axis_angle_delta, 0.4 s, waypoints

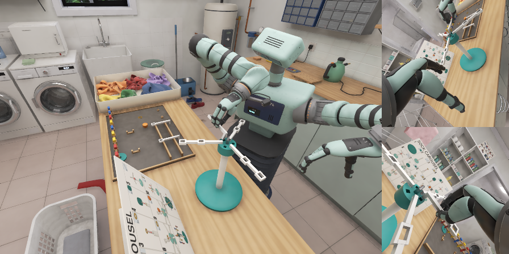R 494 -18 287, 31 -18 -93, 92 -17 34, 2, tips 15 30 104, 18 46 105, 5 43 105. L 503 295 308, 1 1 -100, -47 88 0, 81, tips 13 10 103, 18 -89 104, 3 -90 105. Base. Camera 935 231 647, -61 -51 -60, -66 75 2

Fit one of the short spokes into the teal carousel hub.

right position: -0.3 0.1 -0.5; rotation: -0.35 0.33 0.88 0.3; gripper: 0.0; thumb: 0.0 1.6 -0.6; index: -0.1 -1.0 -0.5; middle: 0.0 -0.8 -0.4
left position: 0.0 -0.1 0.0; rotation: 0.96 0.29 -0.04 0.1; thumb: 0.0 0.0 0.0
base: 0.0 0.0 0.0
